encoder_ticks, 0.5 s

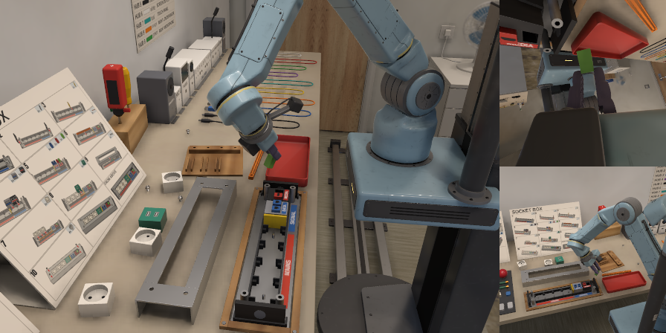R joints -26 37 16 108 -41 88 -15, 374 214 959, -37 -47 -80, 68 -73 11, 16. Torso joints 535. Base. Camera 332 1052 1405, 10 -86 -50, -99 -12 1
1748,2469,2235,3277,1579,3046,1882,16,535,0,0,2048

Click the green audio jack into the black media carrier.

1544,2546,2236,3247,1289,3205,1685,0,535,0,0,2048
